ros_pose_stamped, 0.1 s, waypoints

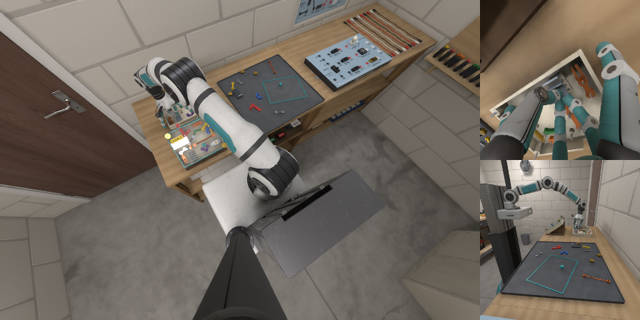R 682 181 44, -16 -13 -98, 99 0 -16, 0, tips 0 -5 145, 89 -29 145, 6 8 148, -5 8 147, -90 -29 145. Base. Camera -8 160 824, 31 -19 -93, -51 -86 0
pose: {position: {x: 0.6818, y: 0.1814, z: 0.0438}, orientation: {x: -0.700, y: -0.706, z: 0.105, w: 0.010}}
gripper: {position: 0.0004}
thumb: {thumb_x: 0.0000, thumb_y: -0.0054, thumb_z: 0.1451}
index: {index_x: 0.0888, index_y: -0.0289, index_z: 0.1447}
middle: {middle_x: 0.0064, middle_y: 0.0077, middle_z: 0.1479}
ring: {ring_x: -0.0051, ring_y: 0.0076, ring_z: 0.1472}
little: {little_x: -0.0897, little_y: -0.0292, little_z: 0.1451}
base: {forward: 0.0000, left: 0.0000, turn_left: 0.000}

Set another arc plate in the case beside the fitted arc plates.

pose: {position: {x: 0.6810, y: 0.1831, z: 0.0436}, orientation: {x: -0.700, y: -0.706, z: 0.108, w: 0.009}}
gripper: {position: 0.0021}
thumb: {thumb_x: 0.0020, thumb_y: 0.0106, thumb_z: 0.1341}
index: {index_x: 0.0888, index_y: -0.0290, index_z: 0.1446}
middle: {middle_x: -0.0037, middle_y: -0.0033, middle_z: 0.1395}
ring: {ring_x: 0.0071, ring_y: -0.0093, ring_z: 0.1336}
little: {little_x: -0.0901, little_y: -0.0297, little_z: 0.1449}
base: {forward: 0.0000, left: 0.0007, turn_left: 0.000}
